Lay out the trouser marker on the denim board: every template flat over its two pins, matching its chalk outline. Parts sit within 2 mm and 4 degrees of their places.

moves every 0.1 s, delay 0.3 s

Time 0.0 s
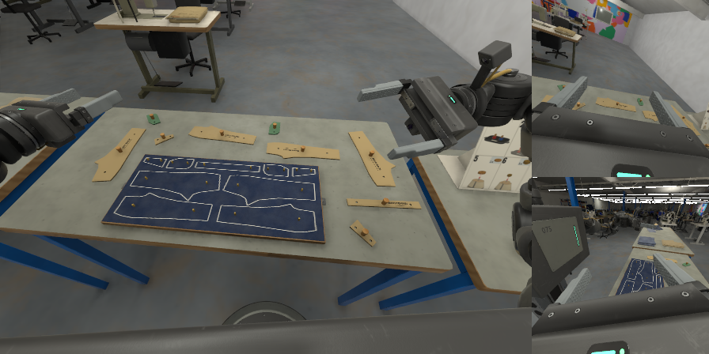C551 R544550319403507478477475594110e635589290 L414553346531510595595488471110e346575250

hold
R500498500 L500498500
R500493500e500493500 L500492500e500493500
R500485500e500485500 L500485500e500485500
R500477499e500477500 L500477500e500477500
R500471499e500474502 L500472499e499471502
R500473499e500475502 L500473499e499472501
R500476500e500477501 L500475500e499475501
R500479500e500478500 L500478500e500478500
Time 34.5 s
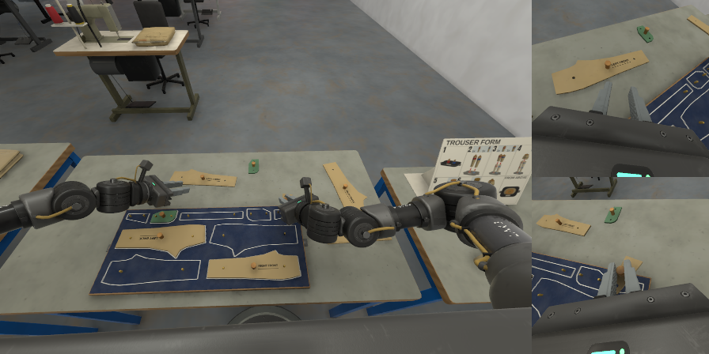C551 R512643347470561574593500537014e602602309 L430646361555562557572500431030e358578279

R470505538501521500500 L505512518500504500500
R473510533501519500500 L502508509
R478513527500515499500
R485514520500511499500
R491512512500507500500
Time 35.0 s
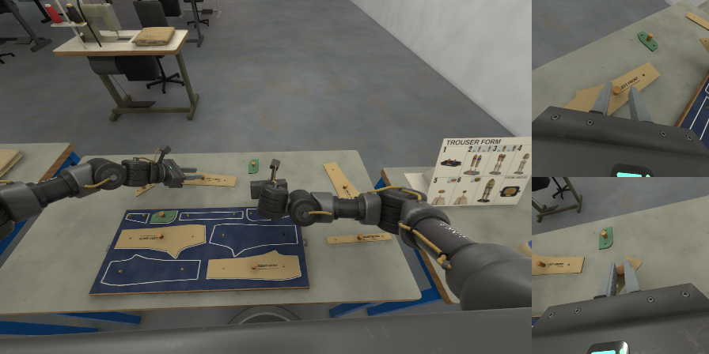C551 R497645365498561579600501502014e573608313 L435652377562561550563499422030e368581291

R496508507
hold
hold
hold
R501509499 L503507502
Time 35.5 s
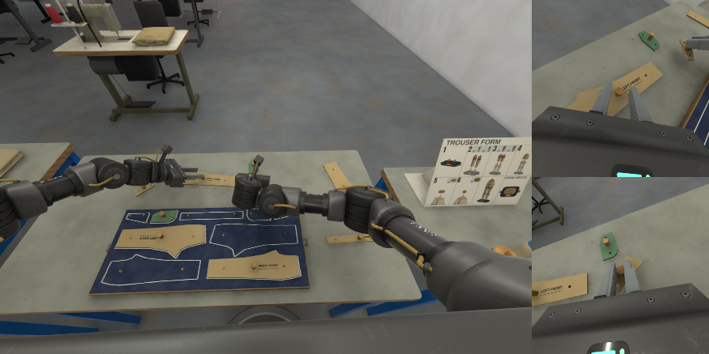C551 R491650373509561578599500488014e561609313 L435652377562561550563500422030e368581291

R501518500 L506513504501500500500
R500521500 L508517504
R500515500 L506514504
R500510499500500500500 L504509503
R500508499 L502505502
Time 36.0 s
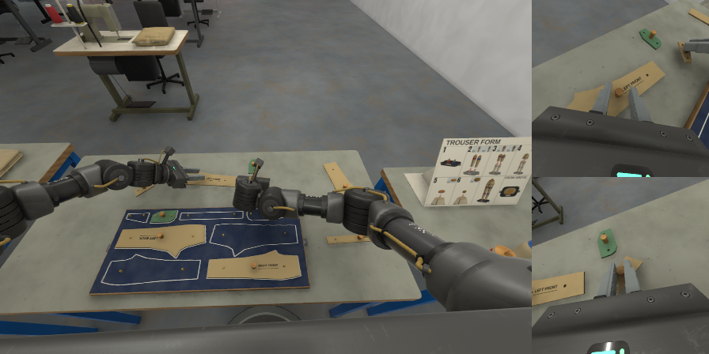C551 R491656373509561579599500488014e561610312 L437656378562561550563500422030e370584292

L501502501
hold
R500500500500500500500
L500500500500500500469
hold
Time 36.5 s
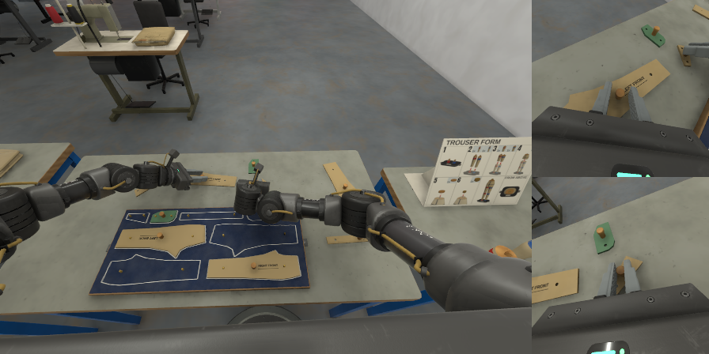C551 R491659373510561579599500488014e560611311 L438659379562560550563500422030e373586293

hold
hold
hold
hold
hold
hold
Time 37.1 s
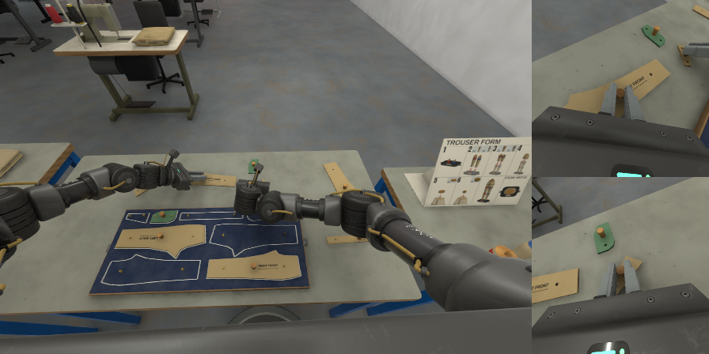C551 R491659373510561579599500488014e560611311 L438659379562560550563500422014e373586293

R500500500500500500517
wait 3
R500500500
hold
R501494500 L500493499
R502482500 L500482497
R509473500500498500500 L498473491
R519470498501494500500 L496470481500499500500
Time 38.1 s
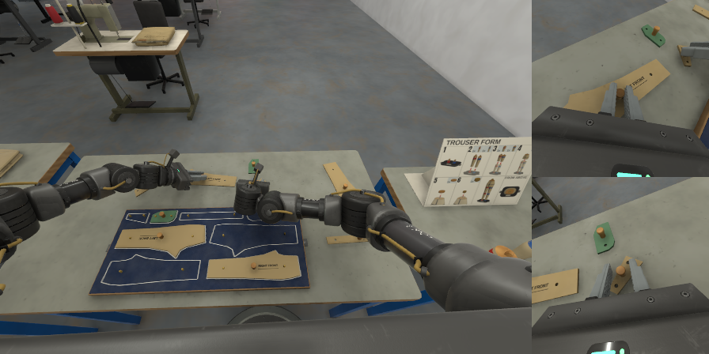C551 R491659373510561579599500488031e560611311 L438659379562561550563500422014e372586293

R533474497501491500500 L493471468
R544479497501487500500 L491475456500498500500
R550488497501485500500e569506481 L489483449
R552494497501484500500e569511469 L489491446500498499500
R553499496501484500500e565513460 L488497446500498499500
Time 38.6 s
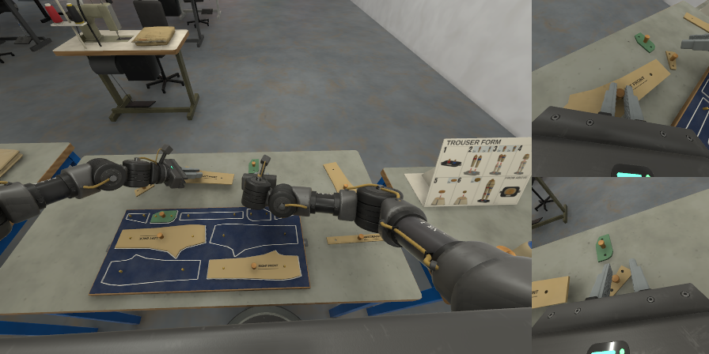C551 R500647372503560580600500497031e578608312 L436647370561561551564501423014e361578284

R553500496501484500500e562509457 L488500446500498499500
R553500495501484500500e559498461 L488500447500498500500
R553499496501485500500 L489500447500498500500
R553500496500485500500 L488500447500498500500
R553501495500484500500 L488501446
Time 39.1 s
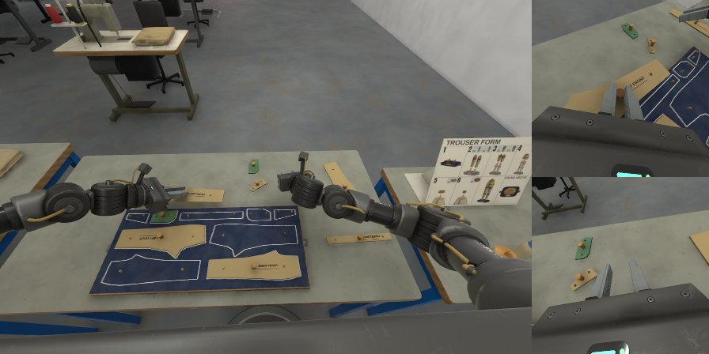C551 R525645371482559578597500523031e609612295 L430643345559560554567500426014e349574264

R553500495500484501500 L488500446500498500500
R552500495500484501500 L488500447500498500500
R552501495501484501500 L488500447500498500500
R552504494501484500500 L488500447500498499500
R549508495500485500500 L489502450500498499500
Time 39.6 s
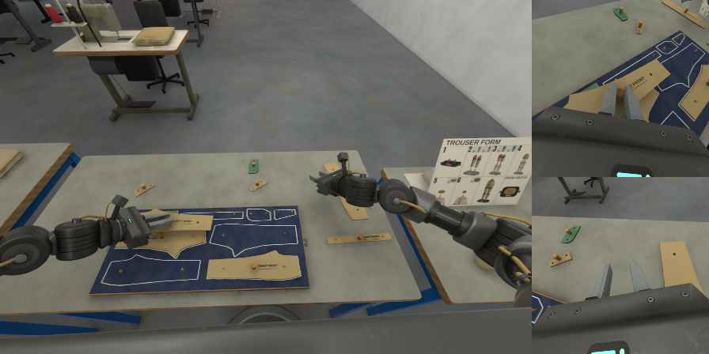C551 R551645369462559571588500547031e634598282 L424644319557561556570501428014e343567244

R542512496500487501500 L490506457
R533514497500490501500 L492511467500499500500
R522515497500493501500 L495513478500499500500
R512510499500496500500 L497510487
hold
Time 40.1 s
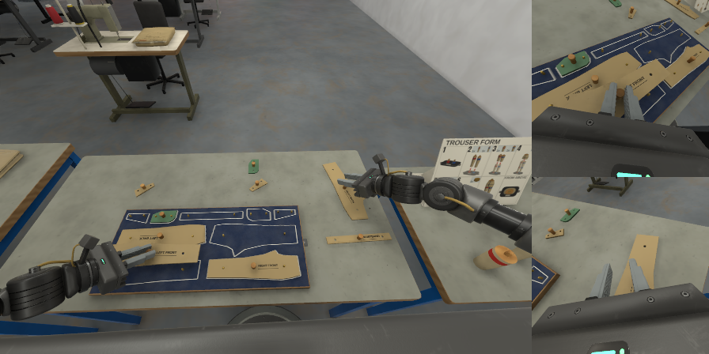C551 R574649367445558561574500567031e645588274 L419645295556560557572500430014e341560232

R501501500
hold
R500500500 L500500500
R499501501 L500501500
R497508503 L501507500
R494514505 L501514500500499501500
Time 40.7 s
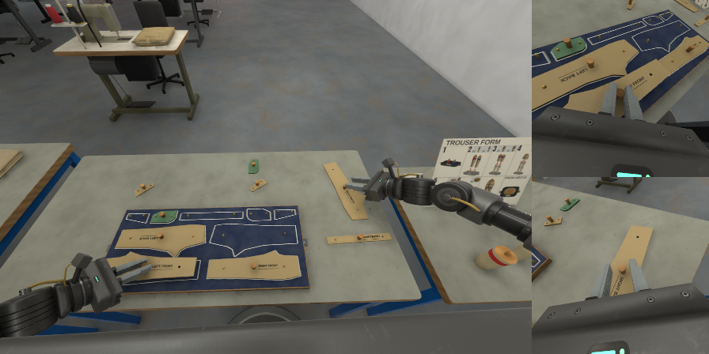C551 R578652366442558558571500571031e645588274 L418648291555560558572500431014e341560231

R493517505 L501515500
R494514505 L500513500
R496510504 L500509500
R498505502 L500508499
R499502501
